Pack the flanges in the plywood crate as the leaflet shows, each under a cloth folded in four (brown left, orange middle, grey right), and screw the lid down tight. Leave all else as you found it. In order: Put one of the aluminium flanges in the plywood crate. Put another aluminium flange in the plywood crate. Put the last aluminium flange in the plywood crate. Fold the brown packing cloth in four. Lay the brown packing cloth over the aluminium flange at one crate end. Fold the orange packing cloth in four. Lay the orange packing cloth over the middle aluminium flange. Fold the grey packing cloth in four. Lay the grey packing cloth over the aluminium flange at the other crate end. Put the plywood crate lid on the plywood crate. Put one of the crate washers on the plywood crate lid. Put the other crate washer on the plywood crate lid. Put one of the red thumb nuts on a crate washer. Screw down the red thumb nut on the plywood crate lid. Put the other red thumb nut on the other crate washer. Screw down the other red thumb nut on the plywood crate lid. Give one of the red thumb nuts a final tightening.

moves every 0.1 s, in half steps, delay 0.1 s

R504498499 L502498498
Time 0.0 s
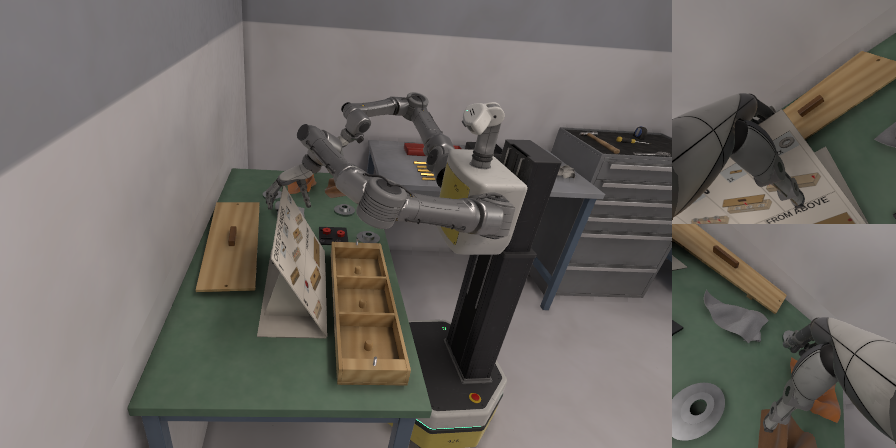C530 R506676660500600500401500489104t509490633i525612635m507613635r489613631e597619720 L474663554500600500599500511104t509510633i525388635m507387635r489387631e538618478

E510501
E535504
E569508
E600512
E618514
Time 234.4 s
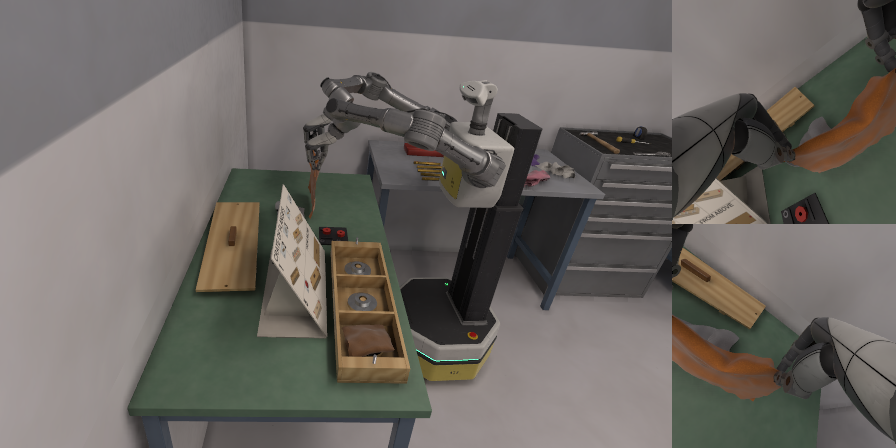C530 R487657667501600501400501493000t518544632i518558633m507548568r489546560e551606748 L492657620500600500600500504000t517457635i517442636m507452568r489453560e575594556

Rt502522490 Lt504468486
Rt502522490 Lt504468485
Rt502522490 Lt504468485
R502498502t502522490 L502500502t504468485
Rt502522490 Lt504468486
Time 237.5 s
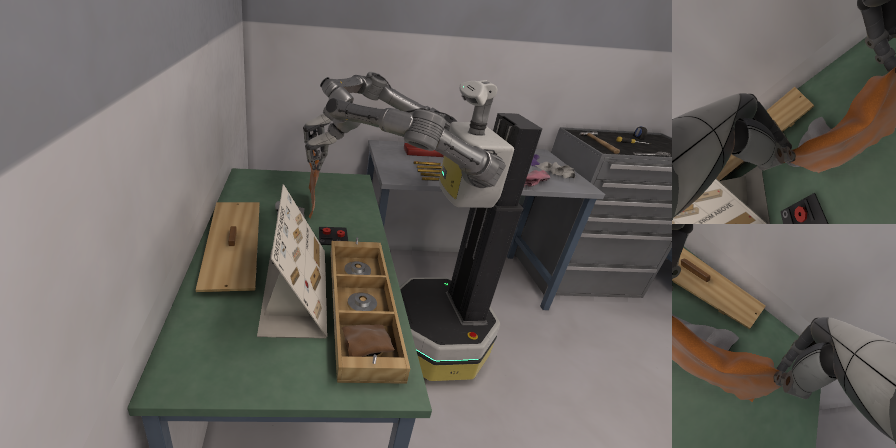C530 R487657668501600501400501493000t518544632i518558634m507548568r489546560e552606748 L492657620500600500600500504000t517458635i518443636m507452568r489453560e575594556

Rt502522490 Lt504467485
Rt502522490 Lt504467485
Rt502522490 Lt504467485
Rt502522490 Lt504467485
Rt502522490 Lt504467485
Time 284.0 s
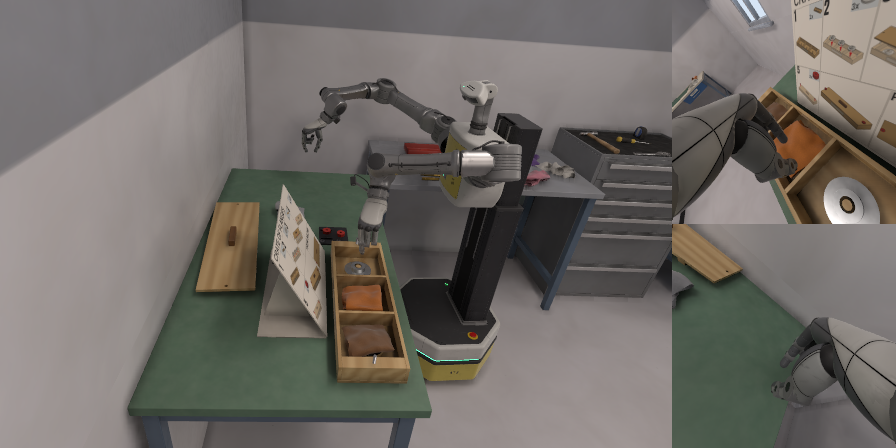C530 R483676714501600500401501487013t515530634i516572636m507547580r489544572e568618780 L534674520500600499529500596016t515472634i516427635m507453580r489457571e621600516

R505498484500498502500 L495486578502532500500e489488509
R503498484500496500500 L493488578502532500500
R503498484 L489488577500532500500
R503500484500498500500 L485492573500532500500
R505498486500496500500 L479496573502532500500
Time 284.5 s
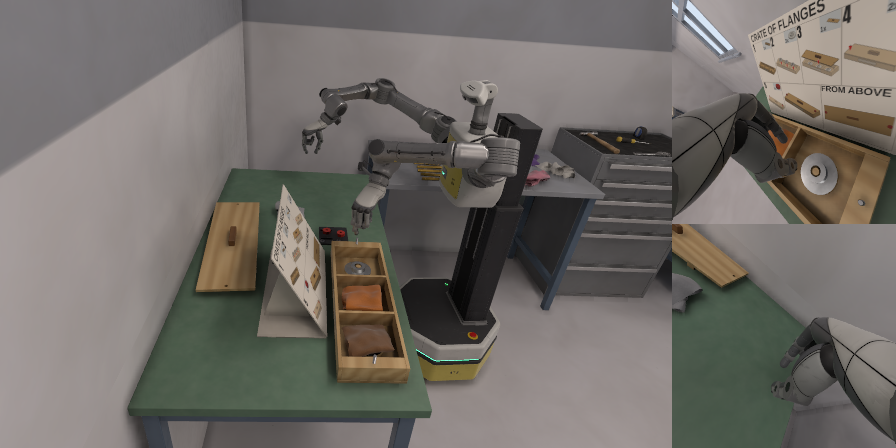C530 R483676709500600500401500485013t515530634i516572636m507547580r489544572e566618778 L531671540500600499556501583016t515472634i516427635m507453580r489457571e618597519

R505498484 L475500573502532500500
R505498484 L472502568502532500500
R503498484500498500500 L470502568502532500500e461490522
R503498484500496500500 L470504568502532502500
R505498486 L468504570500532502500
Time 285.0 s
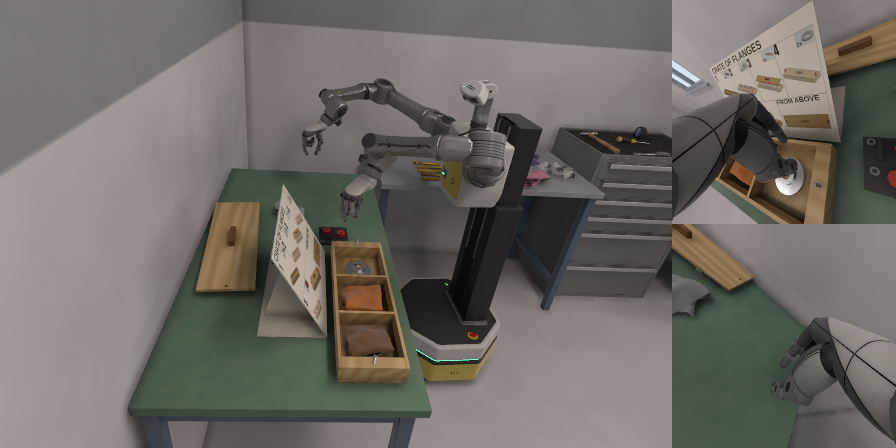C530 R484676705500600500402500482013t515530634i516572636m507547580r489544572e565618776 L523672559500600499578500562016t515472634i516427635m507453580r489457571e609595524

R505498486500498502500 L468504568500532500500
R503498484498496502500 L468504568502532500500
R505498482 L470504568502532502500
R505498484500498500500 L470504568502532502500e460500528
R505498484500498500500 L468504568502532500500
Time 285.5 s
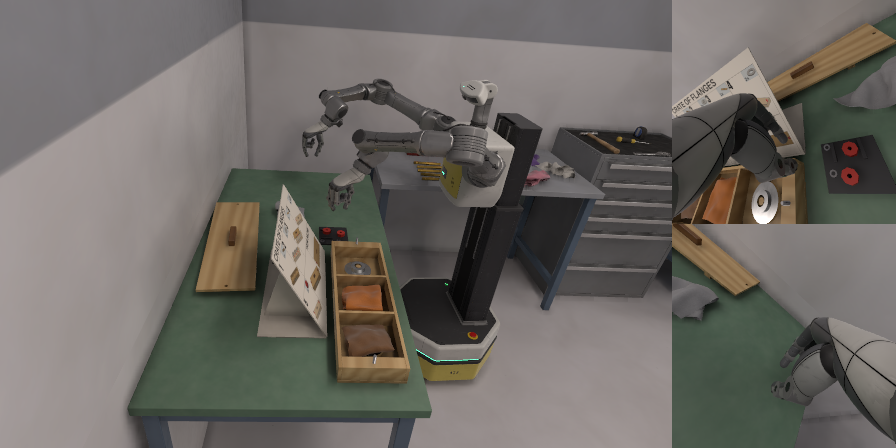C530 R484676701500600500402500479013t515530634i516572636m507547580r489544572e563618775 L514674578500600499593500536016t515472634i516427635m507453580r489457571e598595530

R505498484500496500500 L468504568502532500500
R503498484 L468506566502532502500
R503498484500498500500 L466506562502530502500
R505498484500498500500 L462510558502530502500
R505498484500496500500 L455518547502528502500
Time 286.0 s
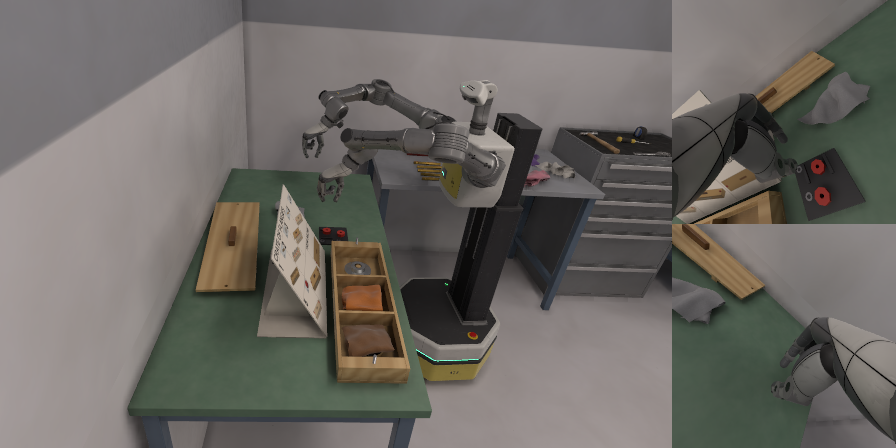C530 R485676696500600500403500477013t515530634i516572636m507547580r489544572e562618773 L504676596500600499600500507016t515472634i516427635m507453580r489457571e587598538

R505498484 L450526531500526502500
R503498482500498500500 L441534516500524502500
R503498482500498500500 L436542504502522502500e457550517
R505498484500496500500 L434546500502520502500
R505498484 L434544498502520502500
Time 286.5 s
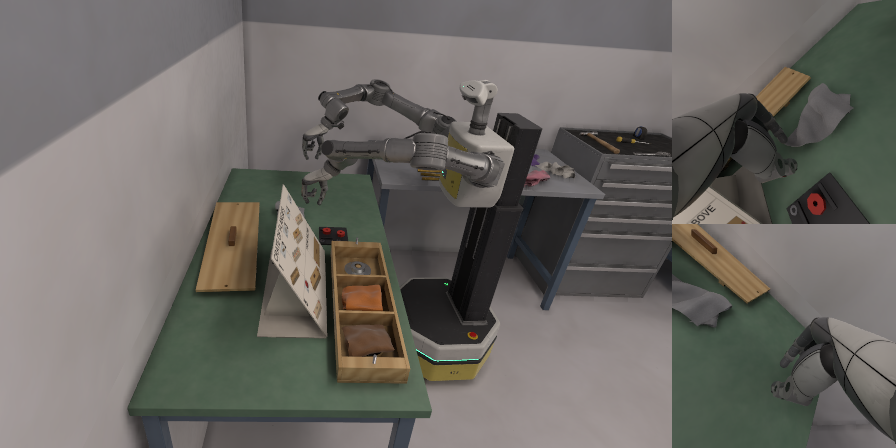C530 R485676692500600500403500474013t515530634i516572636m507547580r489544572e560618771 L488686601501600499599499485016t515472634i516427635m507453580r489457571e576609543

R505498486500498500500 L442538498502518502500
R505498488500498500500 L452532497502514502500
R505498490 L464524496500510502500
L476518496500508502500
R502496498 L488508497
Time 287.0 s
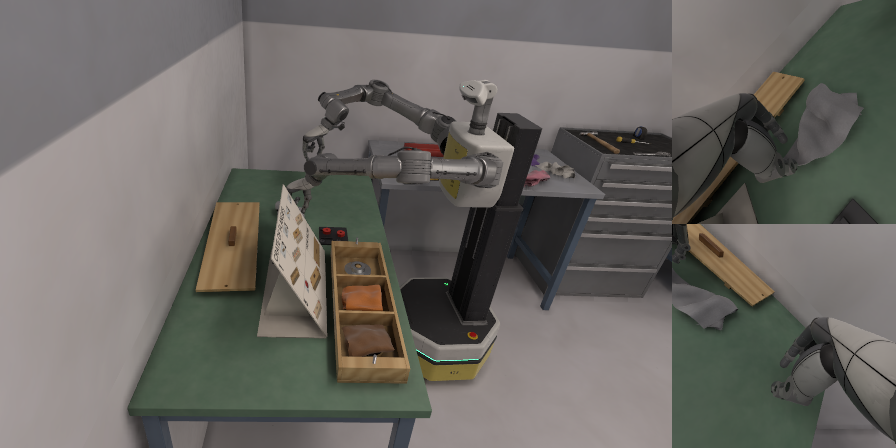C530 R486676689500600500404500473013t515530634i516572636m507547580r489544572e559618769 L476694601501600499596499472016t515472634i516427635m507453580r489457571e569622546

hold
hold
hold
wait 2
R502500500
hold
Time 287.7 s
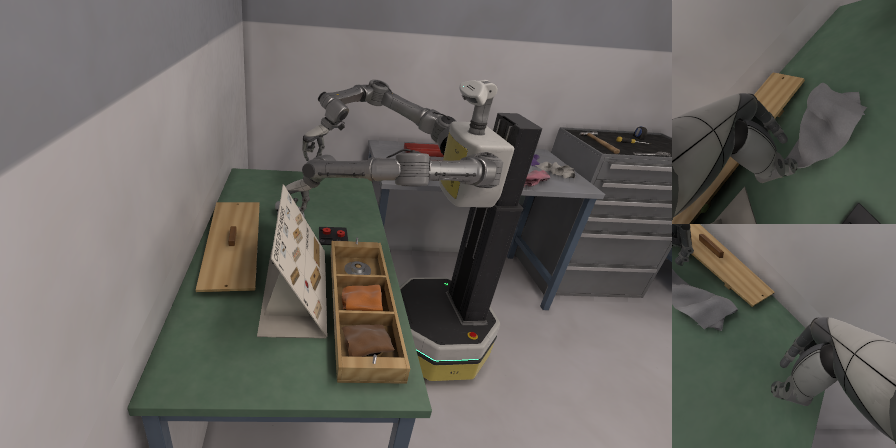C530 R486676689500600500404500473013t515530634i516572636m507547580r489544572e559618769 L475695601500600500596500472016t515472634i516427635m507453580r489457571e569622546

hold
hold
L500504496
L499512492
R502498500 L497520488
L495526484
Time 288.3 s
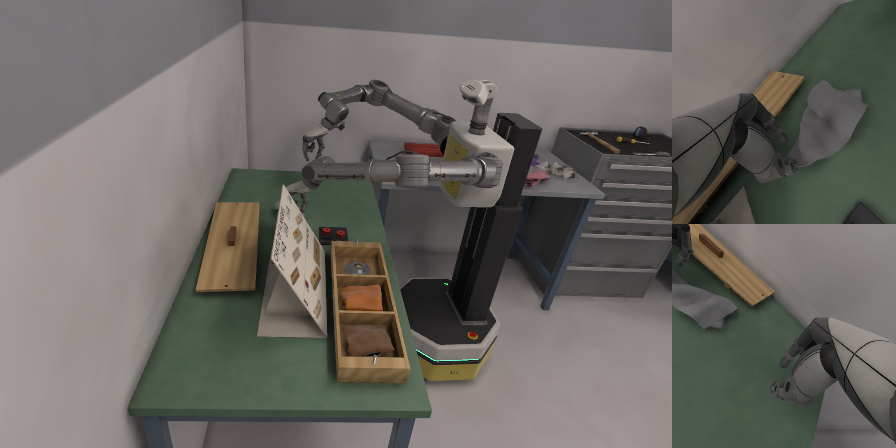C530 R486676689500600500404500473013t515530634i516572636m507547580r489544572e559618769 L474697600500600500596500472016t515472634i516427635m507453580r489457571e569624546

L493528484
L495528484
L497522486502498502500
L499514490
L500506494
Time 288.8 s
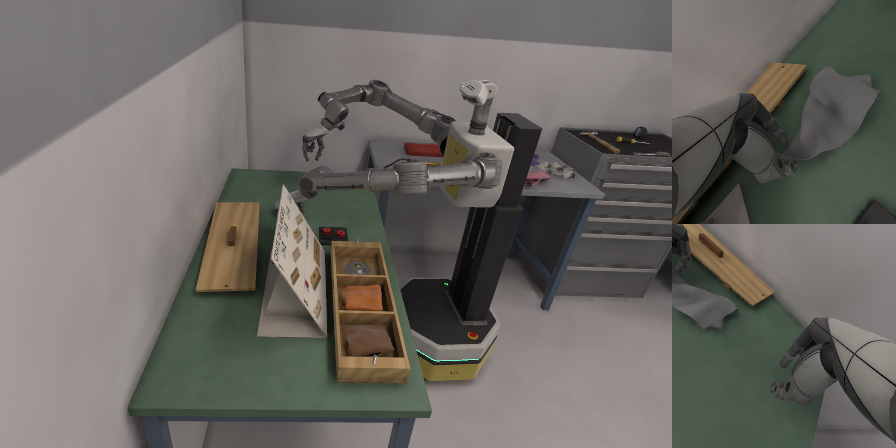C530 R486676689500600500404500473013t515530634i516572636m507547580r489544572e559618769 L472704596500600500596500473016t515472634i516427635m507453580r489457571e568630545

hold
L502498500
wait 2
L502502500
L502506500
L502510500500500502500
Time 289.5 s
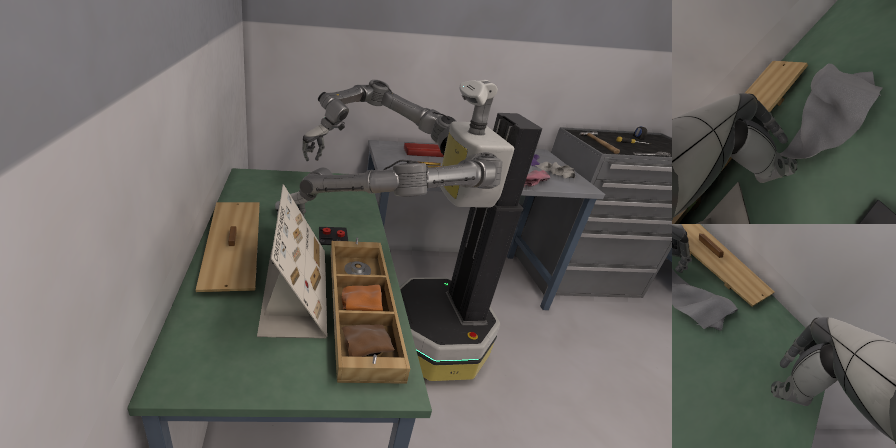C530 R486676689500600500404500473013t515530634i516572636m507547580r489544572e559618769 L472705596500600500596500473016t515472634i516427635m507453580r489457571e568630545

L502514500500502504500
L504516500
L504514500500500502500
L502510500
L502508500500500502500
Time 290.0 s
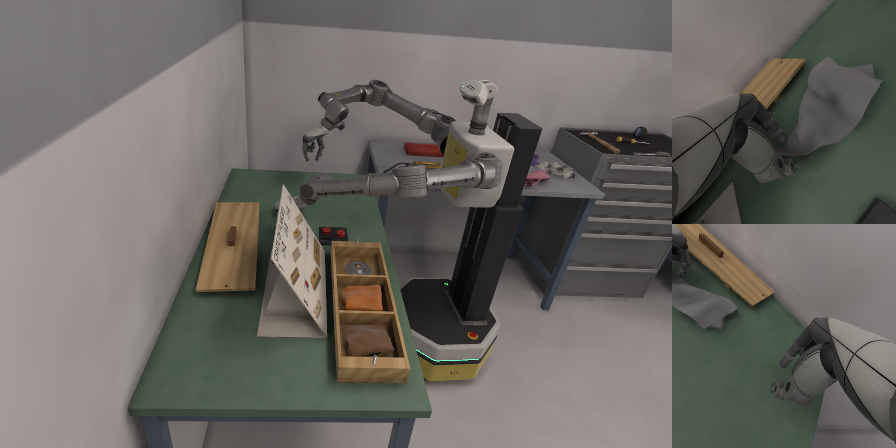C530 R486676689500600500404500473013t515530634i516572636m507547580r489544572e559618769 L472709595498600500596502472016t515472634i516427635m507453580r489457571e568632545

hold
hold
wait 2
L504500502
L504502502
L502504502
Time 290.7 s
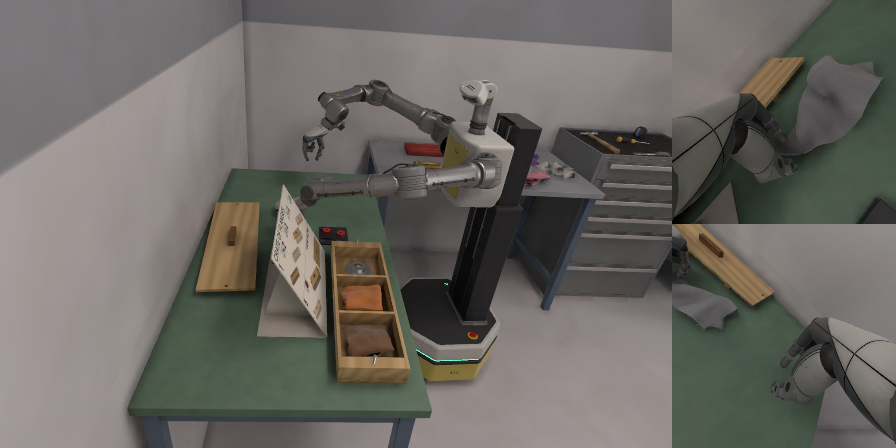C530 R486676689500600500404500473013t515530634i516572636m507547580r489544572e559618769 L472710596497600500596503472016t515472634i516427635m507453580r489457571e568633545

L502506500
L504506500
L504506500
L504504502502500500500
L502502502
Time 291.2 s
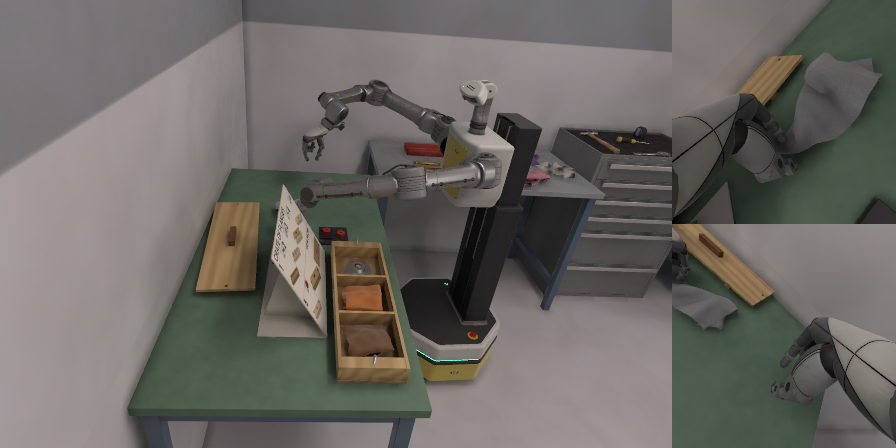C530 R486676689500600500404500473013t515530634i516572636m507547580r489544572e559618769 L472712596497600500596503472016t515472634i516427635m507453580r489457571e568634545

L502502500
R502498500
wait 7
L504504500
hold
Lt500501499
hold
L502502500t501496500i500502500
Lt500497501i500504501
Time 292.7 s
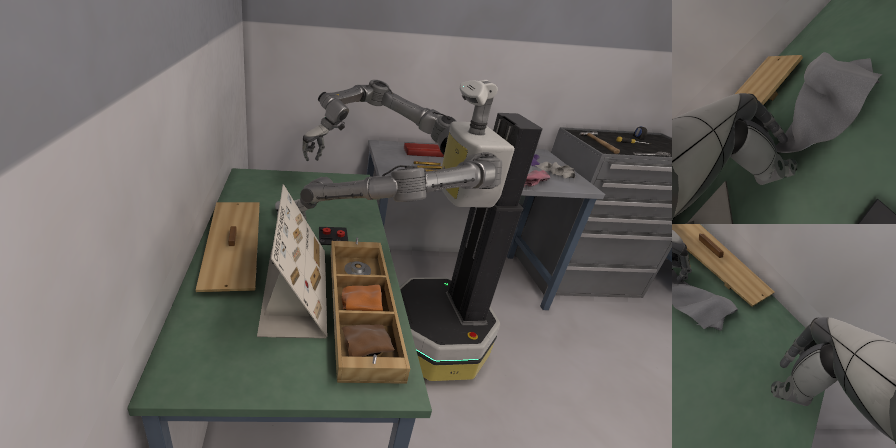C530 R486676689500600500404500473013t515530634i516572636m507547580r489544572e559618769 L472712596497600501596503472016t515472633i516427635m507453580r489457571e568634545

hold
Lt501495500i501505500
Lt501495500i501507500
Lt501494500i501507500
Lt501495500i500507500
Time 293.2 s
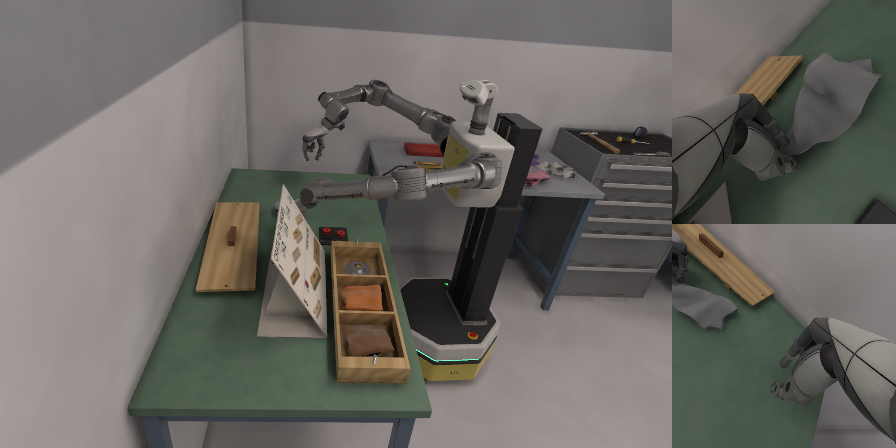C530 R486676689500600500404500473013t515530634i516572636m507547580r489544572e559618769 L472712596497600501596503472007t516467635i517435636m507453580r489457571e568634545

Lt501495500i501508500
L504504498t501495500i501508499
Lt501495500i501508498
Lt501495500i501507498
L502506498t501494500
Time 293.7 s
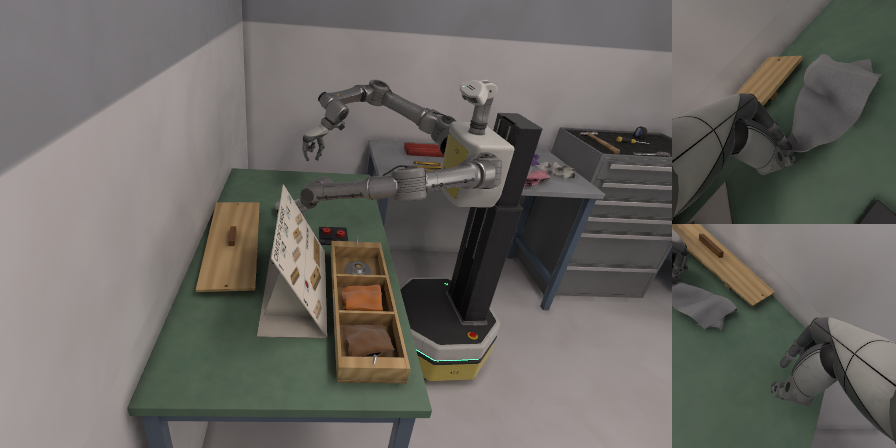C530 R486676689500600500404500473013t515530634i516572636m507547580r489544572e559618769 L472712596497600501596503472000t517461635i518445635m507453580r489457571e568634545

Lt501494499
Lt501492499
L502506500t502491499
hold
Lt502490497i501505498
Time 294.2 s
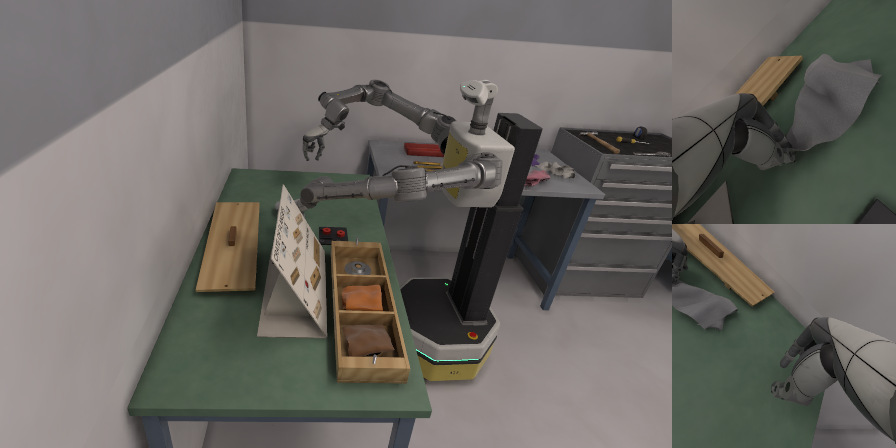C530 R486676689500600500404500473013t515530634i516572636m507547580r489544572e559618769 L472712596497600501596503472000t517459636i518444636m507453580r489457571e568634545

Lt503479493i503517494m500500498r500500498
Lt504470487i505527488m500500496r500500497
Lt504467485i505530485r500500497
Lt504465485i504530484m500500497r500500497
Lt504465485m500500497r500500497
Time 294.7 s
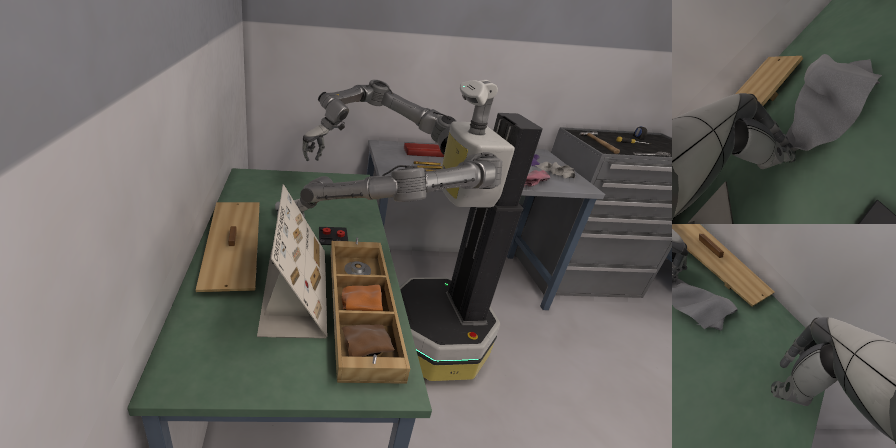C530 R486676689500600500404500473013t515530634i516572636m507547580r489544572e559618769 L472712596497600501596503472000t517459636i519446635m507453576r489457568e568634545

Lt504465485m500500497r500500497
Lt504465484m500500497r500500497
Lt504465484m500500497r500499497
L502504498t504465484m500500497r500499497
Lt504465485m500500497r500499497
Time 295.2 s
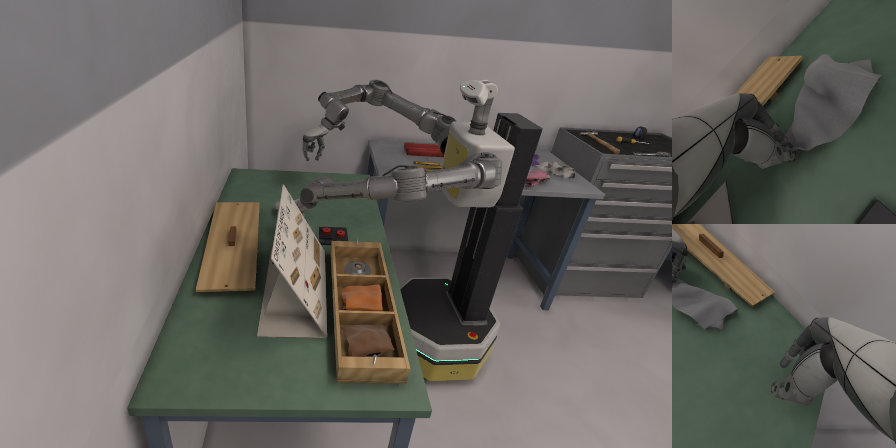C530 R486676689500600500404500473013t515530634i516572636m507547580r489544572e559618769 L472712596497600501596503472000t517458636i519445636m507453571r489456563e568634545

L502506498t504465485m500499497r500499498
Lt504465484
Lt504465484m500499499r500498499
Lt504465485m500499499
Lt504465485
Lt504465485
L502498500t504465484
L502496500t504465484
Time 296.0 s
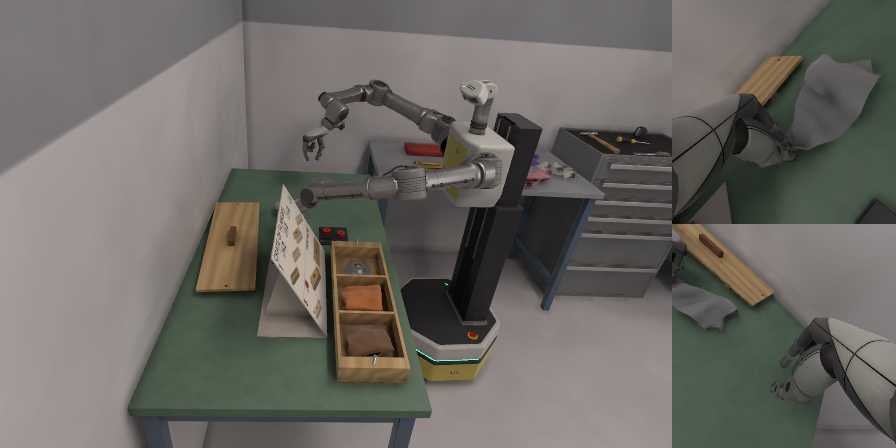C530 R486676689500600500404500473013t515530634i516572636m507547580r489544572e559618769 L472712596497600501596503472000t517458636i519445636m507451567r489453560e568634545

L504488500t504465485
L508478501t504465485
L508470503498498500500t504465485
L506470502t504466484
L504472502t504466484
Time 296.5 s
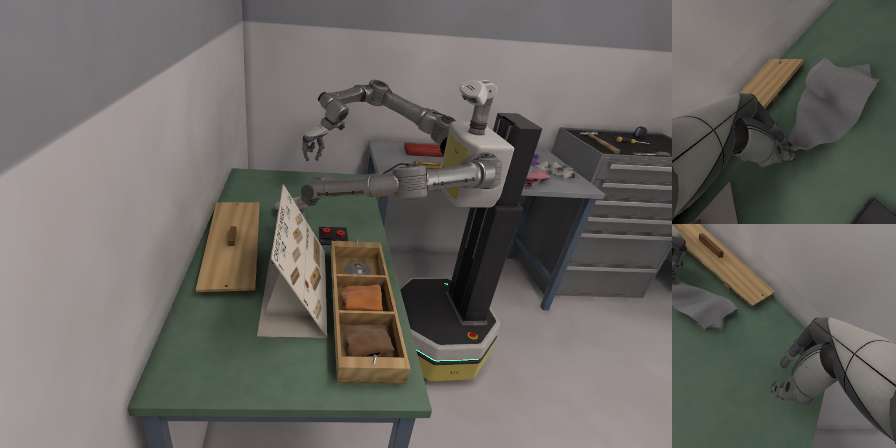C530 R486676689500600500404500473013t515530634i516572636m507547580r489544572e559618769 L473708596497600501596503473000t517457636i519445636m507451567r489453560e568630545

L504480500t504466485
L504486500t504466485
Lt504466485
Lt504466485
Lt504466485
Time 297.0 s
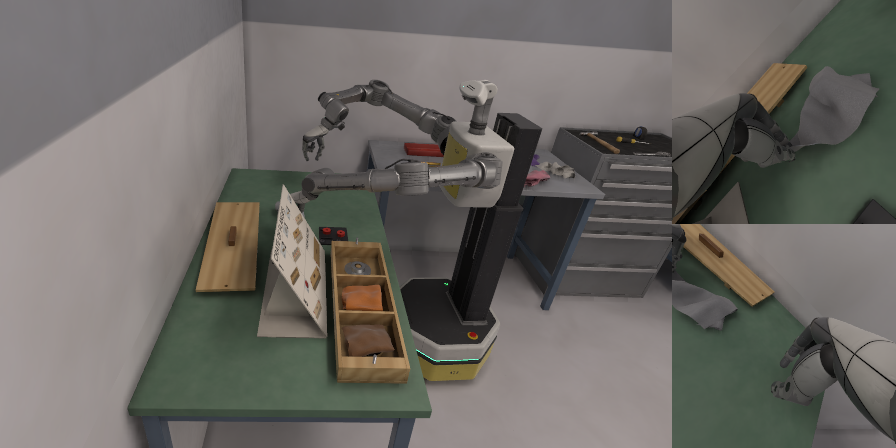C530 R486676689500600500404500473013t515530634i516572636m507547580r489544572e559618769 L473704596497600500596503473000t517457636i519445636m507451567r489453560e569629544

Lt504466485
L504494502t504466485
L504490504t504466485
L506482506t504466485
L507476510t504466485
L509468513500498500500t504466485
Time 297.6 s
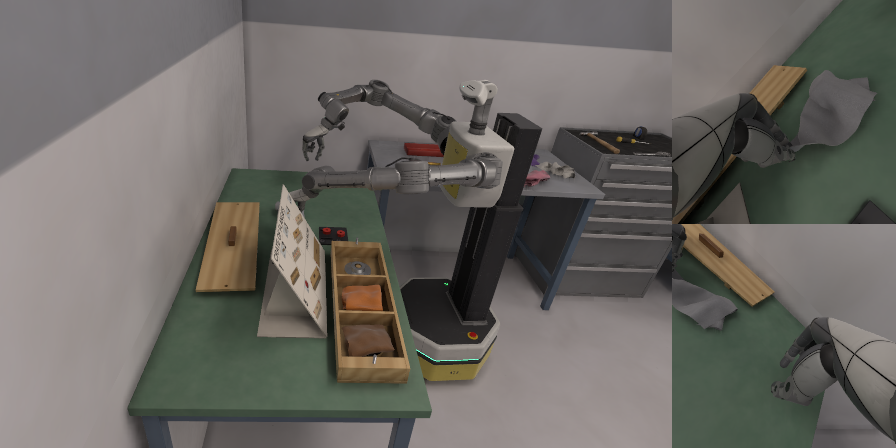C530 R486676689500600500404500473013t515530634i516572636m507547580r489544572e559618769 L474701598497600500596503473000t517457636i519445636m507451567r489453560e569627544

L511462517500498498500t504466485
L513458519t504466485
L511456519t504466485
L511456517500498498500t504466485
L513458517t504466485
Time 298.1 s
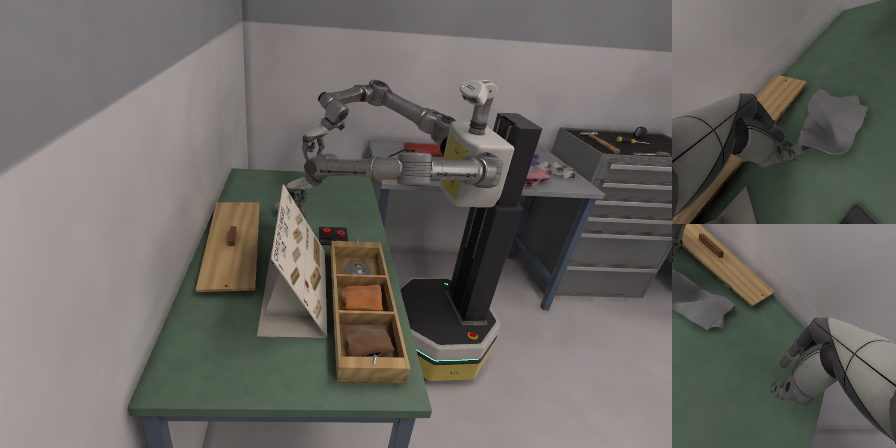C530 R486676689500600500404500473013t515530634i516572636m507547580r489544572e559618769 L476691602499600500597501475000t517457636i519445636m507451567r489453560e570620545

L513458519t504466485
L515462519t504466485
L517466521498498498500t504466485
L521472521t504466485e499474514
L525476524500498498500t504466485
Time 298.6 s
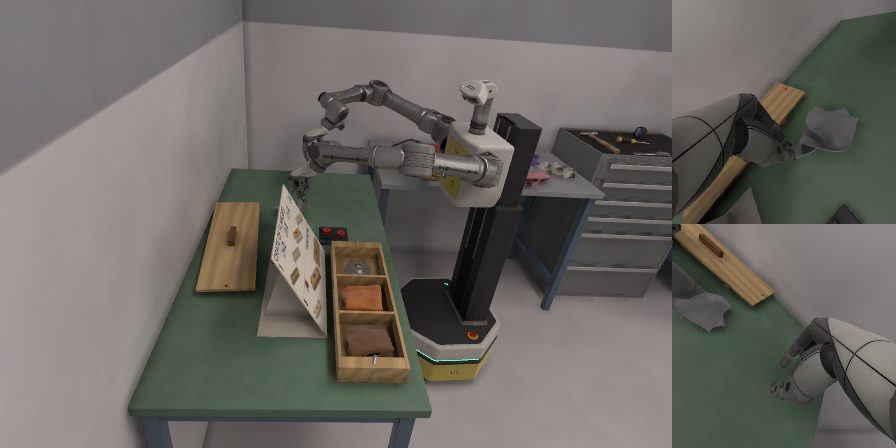C530 R486676689500600500404500473013t515530634i516572636m507547580r489544572e559618769 L480681608500600500597500476000t517457636i519445636m507451567r489453560e571613547

L529482524500496500500t504466485
L531490524500496500500t504466485
L533494524500496500500t504466485
L536498526500496498500t504466485
L538500528500496498500t504466485
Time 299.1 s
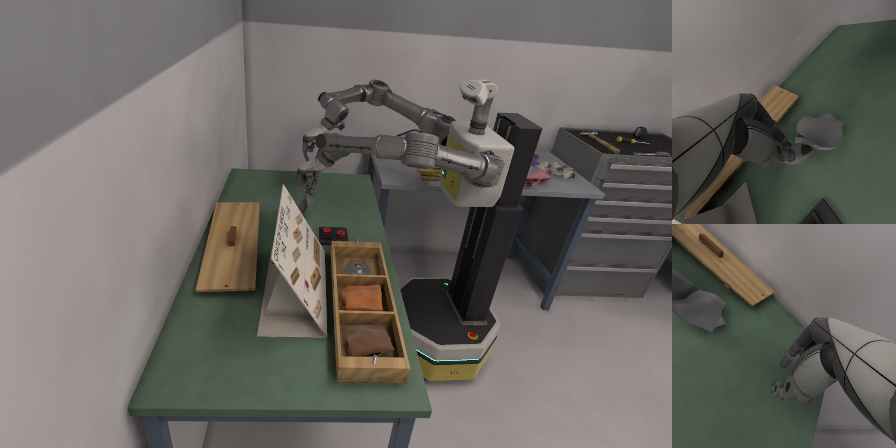C530 R486676689500600500404500473013t515530634i516572636m507547580r489544572e559618769 L488679614500600500598500479000t517457636i519445636m507451567r489453560e573607549

L538502528500496500500t504466485
L538502528500496500500t504466485
L538504526t504466485
L541506523500496500500t504466485
L539508520500496500500t504466485
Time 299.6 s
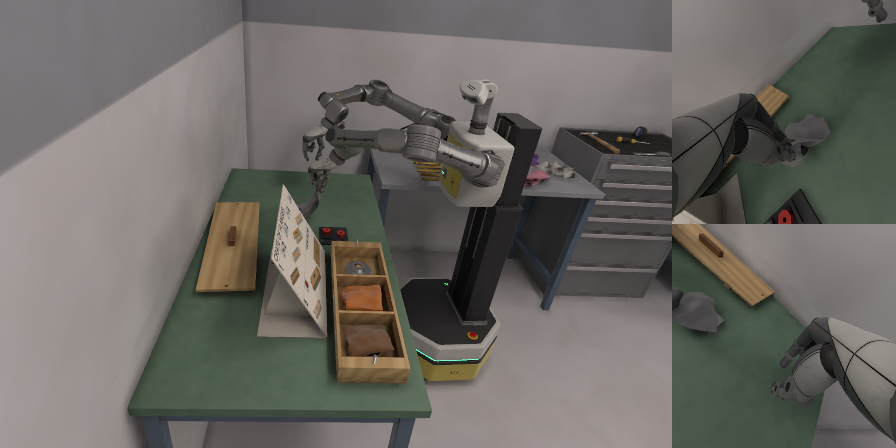C530 R486676689500600500404500473013t515530634i516572636m507547580r489544572e559618769 L498681622499600500599501483000t517457636i519445636m507451567r489453560e573602551

L539510518500496498500t504466485e499486514
L539514515500496498500t504466485e499488512
L539516511498496500500t504466485e497494508
L540518507500494500500t504466485
L540522505500494500500t504466485
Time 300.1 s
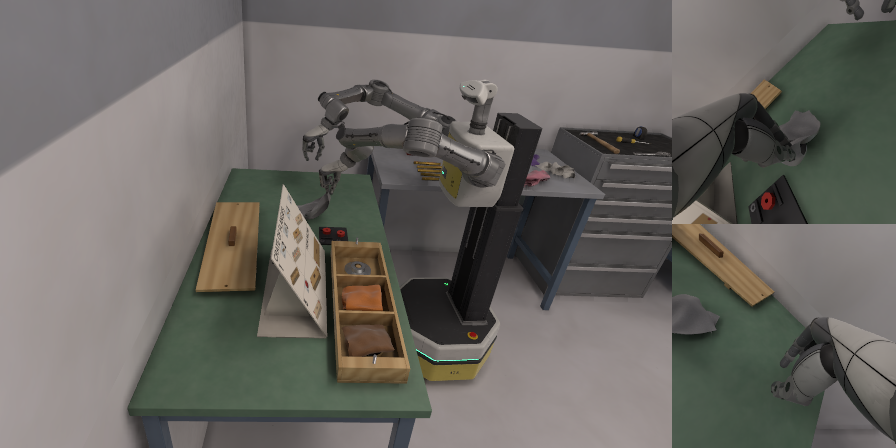C530 R486676689500600500404500473013t515530634i516572636m507547580r489544572e559618769 L508685625500600500599501487000t517457636i519445636m507451567r489453560e574599552

L540524503500494500500t504466485
L538526500t504466485
L538526500500496498500t504466485
L540526501498494498500t504466485
L540526501498494500500t504466485
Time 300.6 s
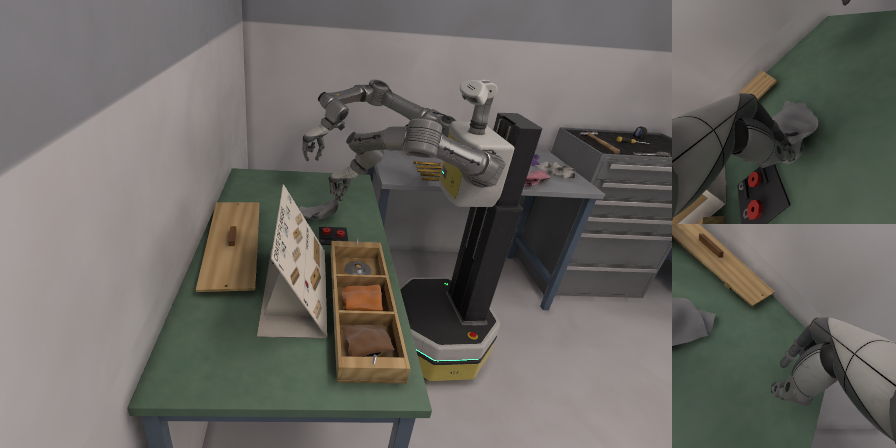C530 R486676689500600500404500473013t515530634i516572636m507547580r489544572e559618769 L518692626500600500600500492000t517457636i519445636m507451567r489453560e573600553

L538526498500494500500t504466485
L536524498t504466485
L532520500500496500500t504466485
L526516502t504466485
L518512501498498500500t504466485e493502510
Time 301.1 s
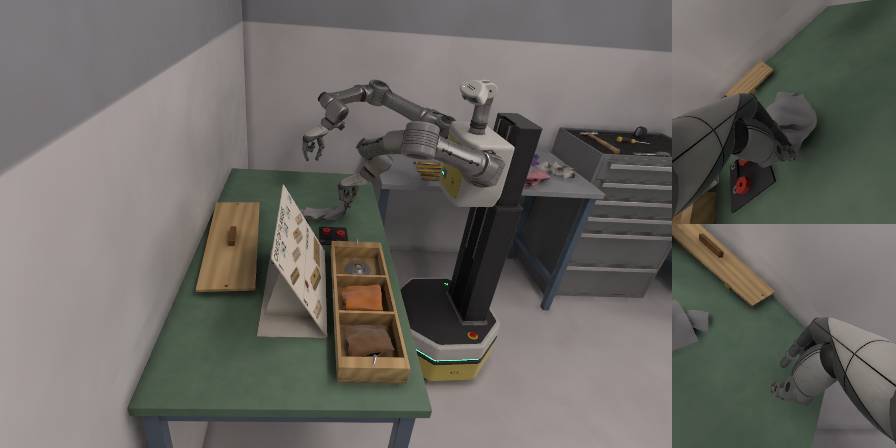C530 R486676689500600500404500473013t515530634i516572636m507547580r489544572e559618769 L526698626499600500600501496000t517457636i519445636m507451567r489453560e572602553

L512506499t504466485
Lt504466485
Lt504466485
Lt504466485
L502500500t504466485
Lt504466485
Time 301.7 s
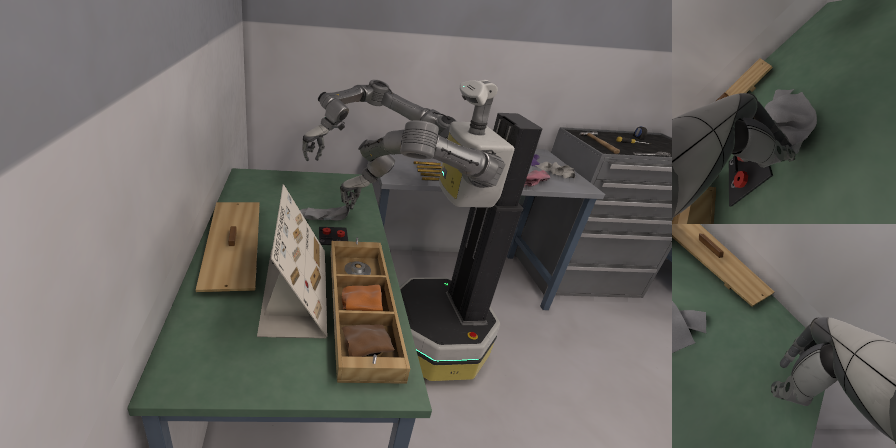C530 R486676689500600500404500473013t515530634i516572636m507547580r489544572e559618769 L528699626500600500600500496000t517457636i519445636m507451567r489453560e572602554

R504500494500498500500t500499500i500501500 L502498498t504466485
R505502486500496500500 Lt504466485
R506506474500494500500 L502498496t504466485
R506510464500492500500t500499500 L502498494t504466485
R509514452500488500500 L503498490t504466485
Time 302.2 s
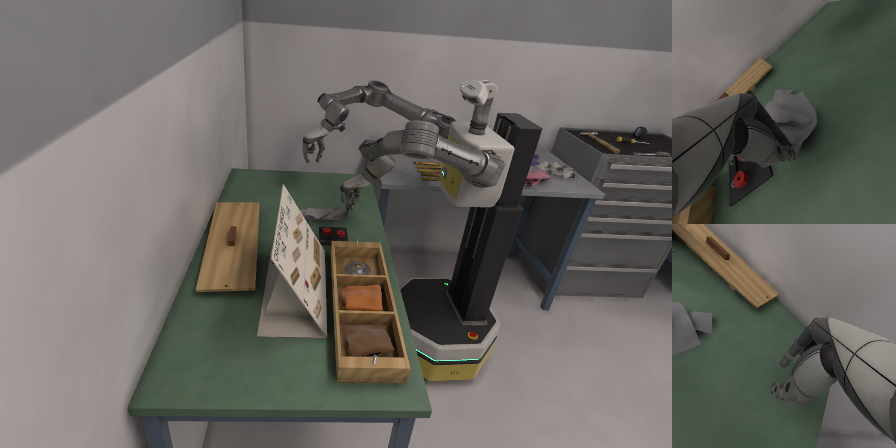C530 R486677685500600500405500469015t515529634i516573636m507547580r489544572e557619767 L528699625500600499600500496000t517457636i519445636m507451567r489453560e572602553

R512516443500486500500 L503498490502502500500t504466485
R512518437500484502500 L503498490t504466485
R512518435500484502500 L501496490500502500500t504466485
R512518437500484500500 L501496490500502500500t504466485
R512518437500486500500 L501496490500502500500t504466485
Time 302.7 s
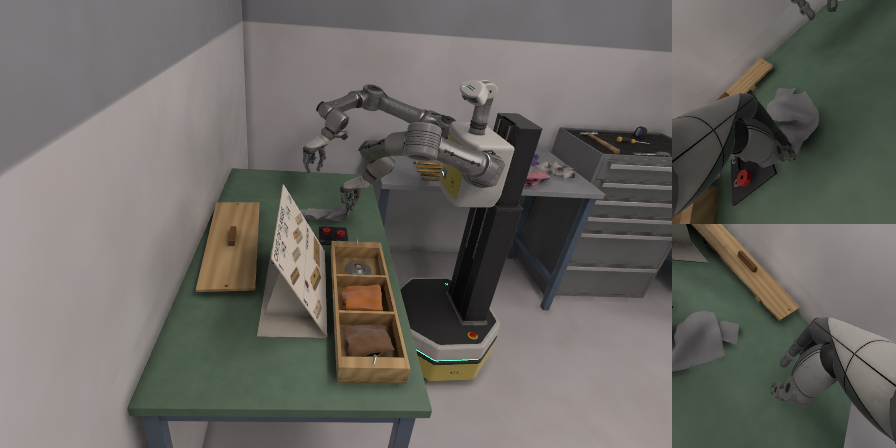C530 R489683668500600500411500455015t515529634i516573636m507547580r489544572e550623757 L527699623500600500600500495000t517457636i519445636m507451567r489453560e574602550

R510520437500486500500 L503498490500502500500t504466485
R512522439500484502500 L503498490500502500500t504466485
R512526441498484502500 L503498490500502500500t504466485
R509532446498486500500 L503496490500502500500t504466485
R509538450500488500500 L503496490500502500500t504466485
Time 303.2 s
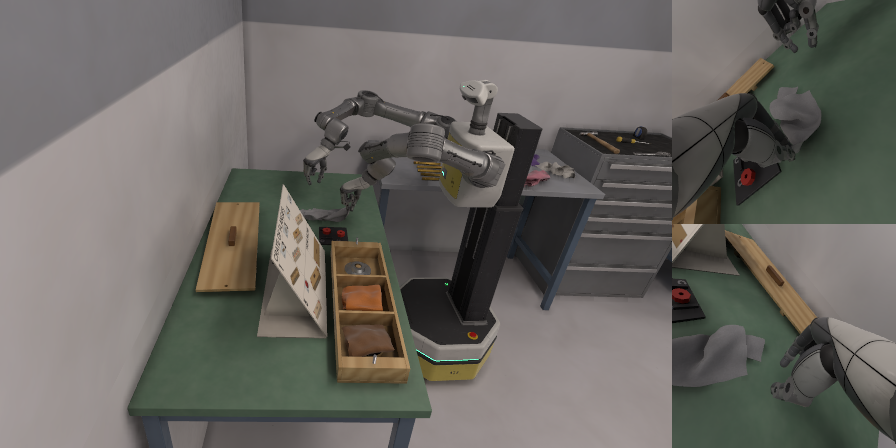C530 R491690652500600500418500443015t515529634i516573636m507547580r489544572e545628746 L528699620500600500600500493000t517457636i519445636m507451567r489453560e576601547

R509546454500490500500 L501498490500502500500t504466485
R507544460498492502500 L501498492t504466485
R506540470498494502500 L500498494500502500500t504466485
R505532478500496500500 L502496496t504466485
R505522482500496500500 L504498496t504466485
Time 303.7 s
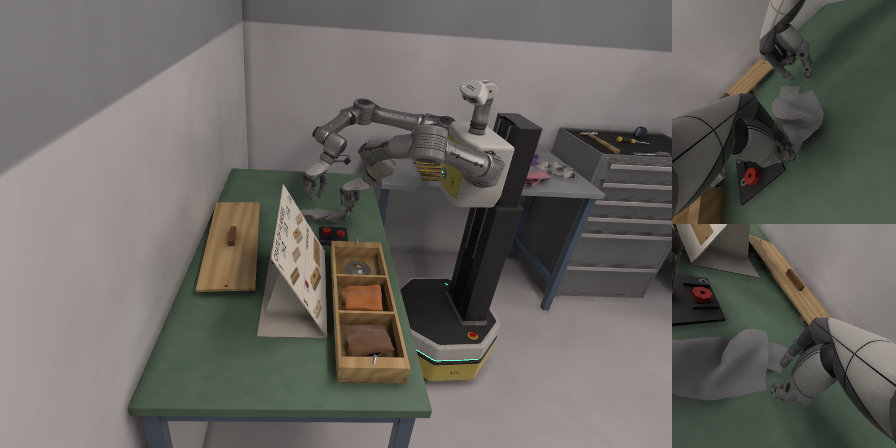C530 R492701642500600500422500438015t515529634i516573636m507547580r489544572e541635738 L527698618500600500600500491000t517457636i519445636m507451567r489453560e578601545

R505512488 L502498498t504466485
Lt504466485
Lt504466485
L504498500500502500500t504466485
Lt504466485
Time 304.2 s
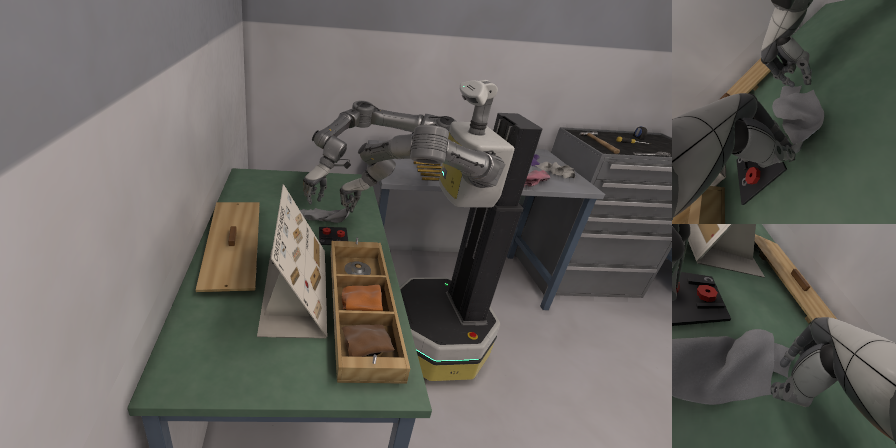C530 R492703641500600500422500437015t515529634i516573636m507547580r489544572e541636737 L527698617500600500600500490000t517457636i519445636m507451567r489453560e578601545

L502498500t504466485
Lt504466485
Lt504466485
R502500502 Lt504466485
R504502500 Lt504466485
R504504500500502502500 Lt504466485
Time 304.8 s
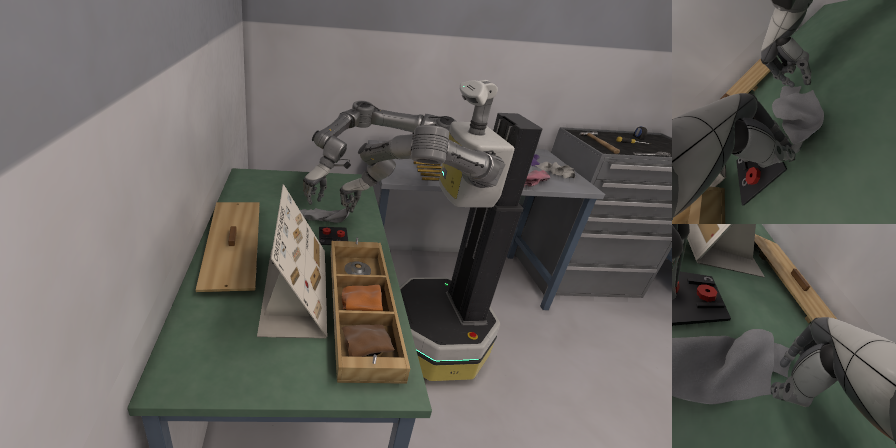C530 R492703641500600500422500437015t515529634i516573636m507547580r489544572e541636737 L527698617500600500600500490000t517457636i519445636m507451567r489453560e578601545

R506504500498504502500e498496494 Lt504466485
R508506499498506502500e498498494 Lt504466485
R508506499498506502500 Lt504466485
R510510499500508502500 Lt504466485
R510510501500508502500 Lt504466485
